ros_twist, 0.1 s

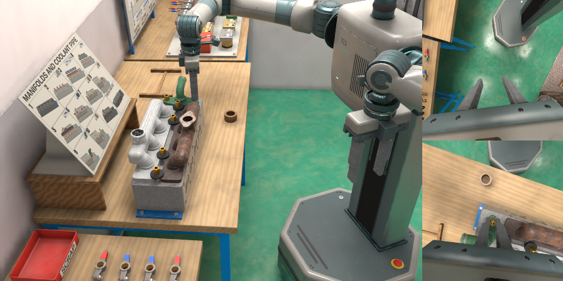R 552 -308 149, 0 0 -100, 29 96 0, 16. L 354 403 288, 0 0 -100, -100 2 0, 58. Base. Camera 912 1019 970, -24 -76 -60, -94 33 -4

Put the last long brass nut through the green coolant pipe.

right_twist: {linear: {x: 0.000, y: 0.000, z: 0.000}, angular: {x: 0.00, y: 0.01, z: -2.09}}
right_gripper: {position: 0.000}
left_twist: {linear: {x: 0.000, y: 0.000, z: 0.000}, angular: {x: 0.00, y: 0.00, z: 0.00}}
left_gripper: {position: 0.058}
cmd_vel: {linear: {x: 0.000, y: 0.000}, angular: {z: 0.00}}
